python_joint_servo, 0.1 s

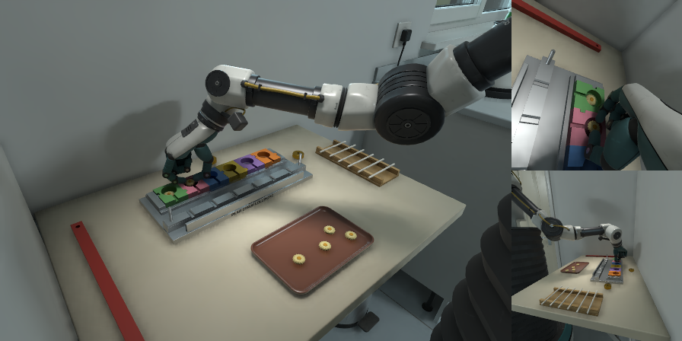R joints 32 21 62 40 -64 -38, 579 -366 26, 0 0 -100, 92 40 0, 5, tips 18 31 106, 18 60 108, 6 43 70, -10 41 62, -22 39 56. Torso joints 426. Base. Camera 387 199 425, 7 -85 -53, -99 -10 2
arm.servo_j([0.552, 0.369, 1.075, 0.693, -1.117, -0.661])
arm.gripper.move(0.005)
arm.move_thumb(0.018, 0.031, 0.106)
arm.move_index(0.018, 0.060, 0.108)
arm.move_middle(0.006, 0.043, 0.070)
arm.move_ring(-0.010, 0.041, 0.062)
arm.move_little(-0.022, 0.039, 0.056)
torso.move(0.426)
base.move(0.000, 0.000, 0.000)

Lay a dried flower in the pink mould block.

arm.servo_j([0.550, 0.370, 1.074, 0.695, -1.115, -0.663])
arm.gripper.move(0.009)
arm.move_thumb(0.018, 0.028, 0.106)
arm.move_index(0.018, 0.063, 0.108)
arm.move_little(-0.021, 0.039, 0.057)
